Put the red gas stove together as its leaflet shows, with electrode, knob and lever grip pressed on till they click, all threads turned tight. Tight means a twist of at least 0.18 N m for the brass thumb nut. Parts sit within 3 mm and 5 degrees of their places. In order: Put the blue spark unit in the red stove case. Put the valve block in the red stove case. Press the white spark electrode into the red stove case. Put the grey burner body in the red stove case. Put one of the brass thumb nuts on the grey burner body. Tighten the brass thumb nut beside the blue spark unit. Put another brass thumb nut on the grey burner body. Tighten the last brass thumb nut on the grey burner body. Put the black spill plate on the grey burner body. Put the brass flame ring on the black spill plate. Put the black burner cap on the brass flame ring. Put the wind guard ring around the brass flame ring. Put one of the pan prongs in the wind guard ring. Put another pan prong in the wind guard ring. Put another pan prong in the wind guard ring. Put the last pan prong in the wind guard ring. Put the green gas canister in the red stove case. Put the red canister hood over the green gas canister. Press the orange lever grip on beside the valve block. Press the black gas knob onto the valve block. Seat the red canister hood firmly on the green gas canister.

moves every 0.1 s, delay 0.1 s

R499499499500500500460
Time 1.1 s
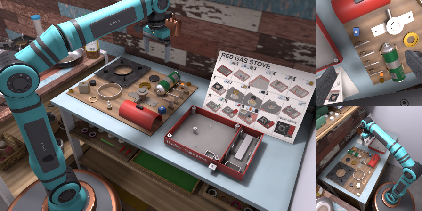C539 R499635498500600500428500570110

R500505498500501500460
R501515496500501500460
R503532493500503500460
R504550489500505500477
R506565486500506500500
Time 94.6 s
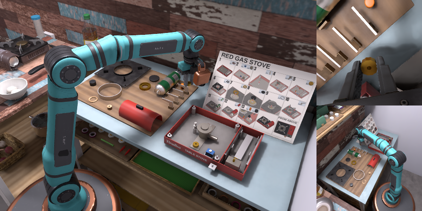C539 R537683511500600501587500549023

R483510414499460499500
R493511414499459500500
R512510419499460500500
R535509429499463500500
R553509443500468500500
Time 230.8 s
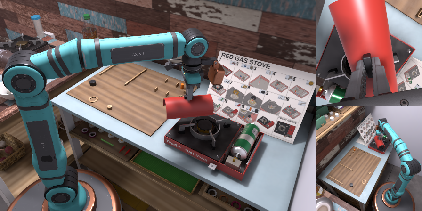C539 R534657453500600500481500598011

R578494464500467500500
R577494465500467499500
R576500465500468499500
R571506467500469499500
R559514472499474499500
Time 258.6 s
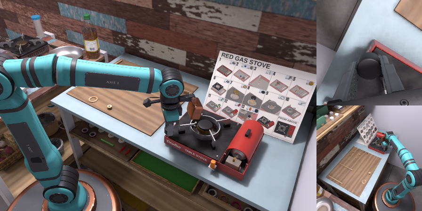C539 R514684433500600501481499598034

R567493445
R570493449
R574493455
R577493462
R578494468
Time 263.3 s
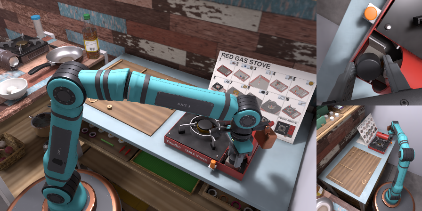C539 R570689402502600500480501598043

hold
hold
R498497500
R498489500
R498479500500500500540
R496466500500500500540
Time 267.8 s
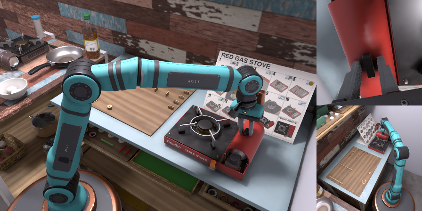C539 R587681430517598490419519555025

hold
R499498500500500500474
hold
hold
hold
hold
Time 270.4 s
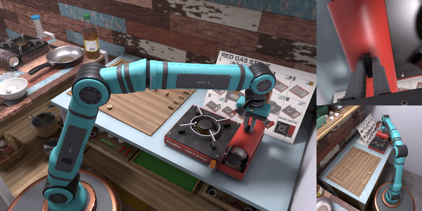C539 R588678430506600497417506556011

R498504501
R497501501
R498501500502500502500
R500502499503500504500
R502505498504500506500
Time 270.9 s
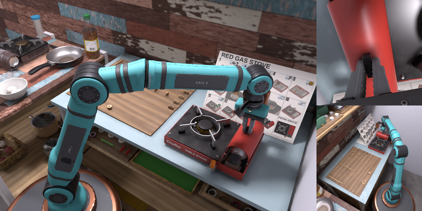C539 R588679430506600497417507556011

R502507498504500505500
R501505498503500504500
hold
hold
hold
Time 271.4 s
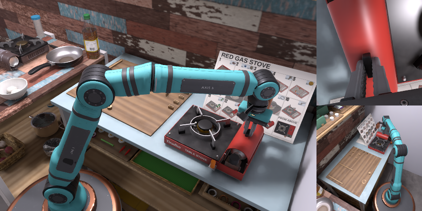C539 R589682429500600501417499556011

hold
R498499500500500500510
R498499500500500500508
hold
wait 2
R499498500
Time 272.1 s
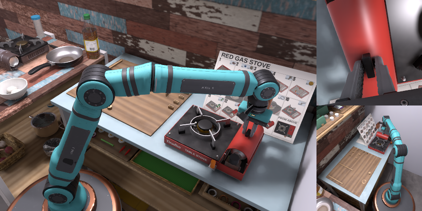C539 R589682429500600501417499556019

R499493500
R499484500
R498471500500500499540
R498458500500500499540
R490450500500500500540
R477448499500500500540
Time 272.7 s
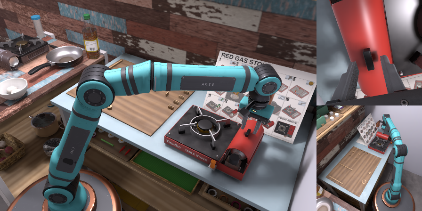C539 R589675429500600501417499556047

R461452499499500500540
R447460498499500500524
R445470498
R453478498500500500500
R466486499
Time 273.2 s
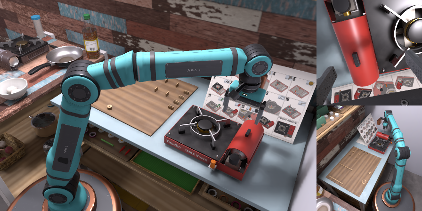C539 R574658429500600501417500556110

hold
hold
R496498500
hold
hold
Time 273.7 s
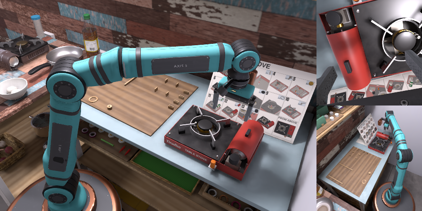C539 R566655428500600501417500556110

hold
hold
hold
hold
hold
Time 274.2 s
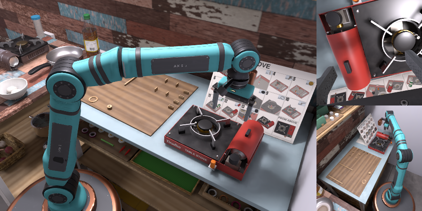C539 R566655428500600501417499556110

hold
hold
hold
hold
hold
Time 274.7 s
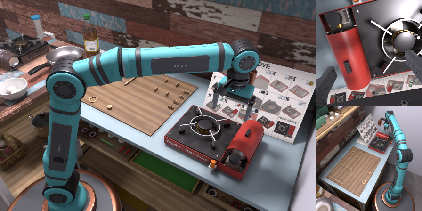C539 R566655428500600501417499556110

done
